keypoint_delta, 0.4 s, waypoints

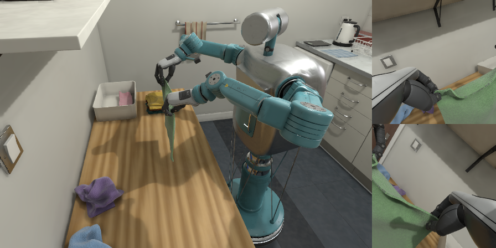R -106 434 968, -25 97 -9, -90 -26 -35, 0, tips 15 38 125, 21 47 125, 5 48 125. L -52 444 734, -30 88 38, 95 23 20, 0, tips 19 -47 121, 21 -58 125, 5 -51 122. Base. Camera 772, 0 56 83, 100 0 0

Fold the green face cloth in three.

R499499501t506540477i497474486m501488493 L501500500500499499500499499t502473484i498525488m500507496 B500500500
